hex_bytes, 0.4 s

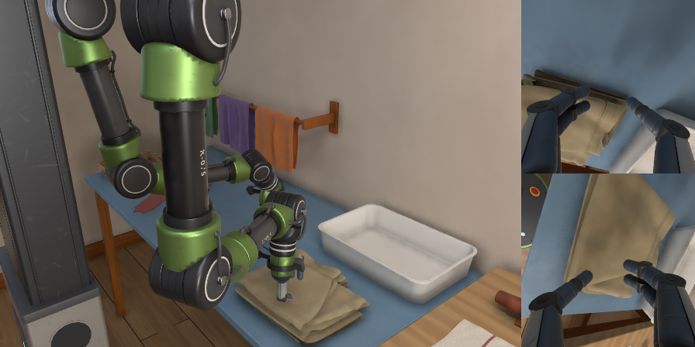R 59 684 946, 19 88 44, 34 -47 81, 43, tips 0 -31 145, 12 30 147, -12 29 147. L 20 686 1236, 2 100 -4, 59 2 81, 50, tips 0 34 145, 12 -33 147, -12 -33 146. Base. Camera 811, -1 38 93, 100 3 0

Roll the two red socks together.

800800800800800800A8380080080080080080080080080083482A7F67F983F83E99A800800800800800800800800800800800800
